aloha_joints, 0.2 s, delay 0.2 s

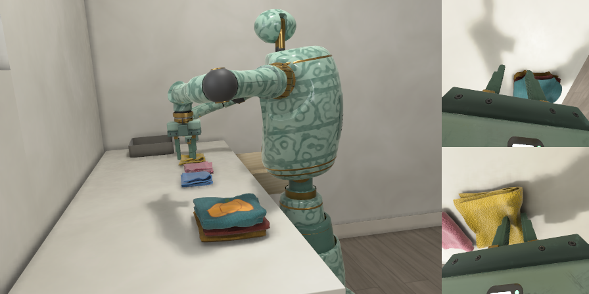R joints 78 35 -92 51 125 -86 19, 568 -304 822, -9 21 -97, 31 -92 -23, 23. L joints 108 73 -107 129 -123 100 -53, 368 316 980, 0 0 -100, -97 -23 0, 41. Torso joints 333. Base. Camera -66 1510 1282, 25 -94 -22, -97 -24 -6
[1.881, 1.281, -1.866, 2.243, -2.138, 1.741, -0.918, 0.37, 1.362, 0.619, -1.599, 0.895, 2.176, -1.505, 0.330, 0.21, 0.333, 0.000, 0.000, 0.000]

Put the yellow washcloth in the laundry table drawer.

[1.881, 1.280, -1.866, 2.242, -2.138, 1.741, -0.918, 0.37, 1.358, 0.619, -1.601, 0.909, 2.170, -1.497, 0.339, 0.11, 0.333, 0.000, 0.000, 0.000]
